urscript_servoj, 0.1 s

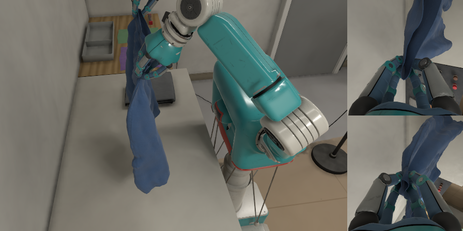R joints 155 56 -97 72 -53 87 93, 438 -122 594, 55 24 -80, -68 69 -25, 0, tips 0 -9 124, 8 0 125, 0 5 127, -10 0 124. L joints 154 66 -97 75 -54 90 -94, 440 205 590, 54 -25 -80, -68 -69 -25, 4, tips 0 8 124, 7 0 126, 0 -9 126, -7 0 126. Torso joints 362. Base. Camera 444 737 946, -11 -72 -69, -99 15 0
servoj([2.7049, 0.9724, -1.6886, 1.2545, -0.9229, 1.5148, 1.6270]) # right
rq_move(254) # right
set_thumb([0.000, -0.009, 0.124]) # right
set_index([0.008, 0.000, 0.125]) # right
set_middle([0.000, 0.005, 0.127]) # right
set_ring([-0.010, 0.000, 0.124]) # right
servoj([2.6807, 1.1602, -1.6972, 1.3141, -0.9396, 1.5635, -1.6425]) # left
rq_move(247) # left
set_thumb([0.000, 0.008, 0.124]) # left
set_index([0.007, 0.000, 0.126]) # left
set_middle([0.000, -0.009, 0.126]) # left
set_ring([-0.007, 0.000, 0.126]) # left
set_torso([0.362])
set_base([0.000, 0.000, 0.0000])

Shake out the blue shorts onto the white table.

rq_move(255) # right
set_thumb([0.000, 0.022, 0.100]) # right
set_index([-0.034, 0.000, 0.083]) # right
set_middle([0.000, -0.040, 0.081]) # right
set_ring([0.029, 0.000, 0.087]) # right
servoj([2.6814, 1.1610, -1.6970, 1.3149, -0.9402, 1.5631, -1.6425]) # left
rq_move(255) # left
set_thumb([0.000, -0.023, 0.099]) # left
set_index([-0.037, 0.000, 0.082]) # left
set_middle([0.000, 0.032, 0.083]) # left
set_ring([0.036, 0.000, 0.082]) # left
set_base([0.000, 0.000, 0.0001])
